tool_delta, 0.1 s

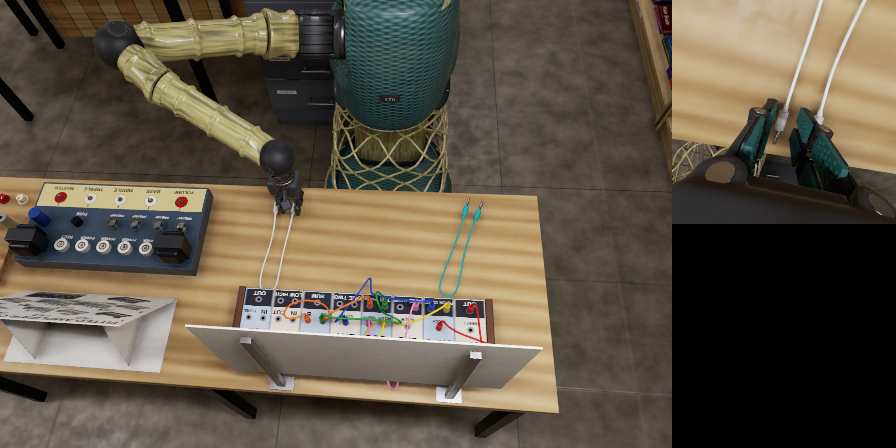R -216 1275 736, 0 100 2, -98 0 18, 28. Base. Camera 2160, -6 88 46, 100 7 0

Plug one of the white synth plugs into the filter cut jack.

R504500504500500500501 B500500500
